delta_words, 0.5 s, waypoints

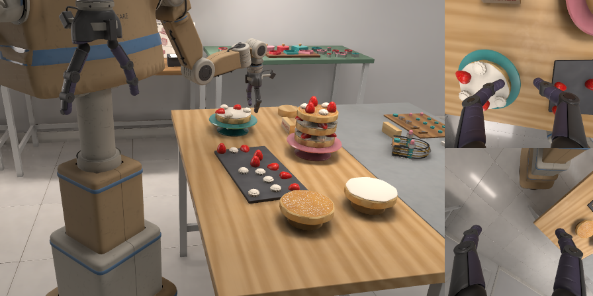R -204 222 723, 0 100 0, 60 0 80, 126, tips 0 -74 146, 0 74 147. L 140 525 1647, 3 99 12, 30 11 -95, 50, tips 0 34 146, 0 -33 147. Base. Camera 1522, 1 40 92, 100 -3 0

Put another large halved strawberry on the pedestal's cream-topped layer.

R right 0i500500500 L right 1 down 18 near 47 tipnear 2 cw 38 tipleft 4 open 1t500500500i500499500 B500500500
